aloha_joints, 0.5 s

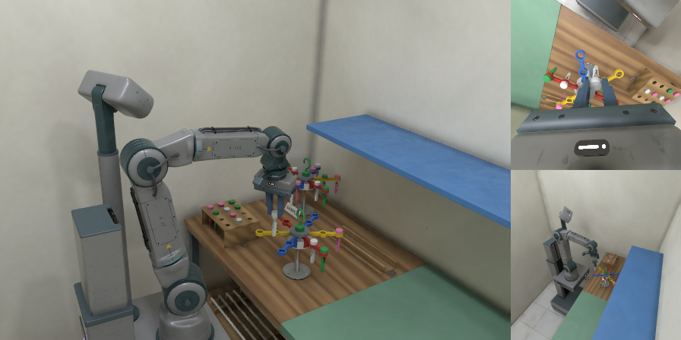R joints 11 -18 10 114 7 79 -38, 354 30 260, 9 7 -99, -59 81 0, 21. Torso joints 377. Base. Camera -287 -1035 934, 43 81 -40, 89 -46 3
[0.187, -0.314, 0.173, 1.981, 0.127, 1.378, -0.664, 0.19, 0.377, 0.000, 0.000, 0.000]

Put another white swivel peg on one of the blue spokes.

[0.213, -0.293, 0.085, 2.013, 0.100, 1.338, -0.776, 0.00, 0.377, 0.000, 0.000, 0.000]
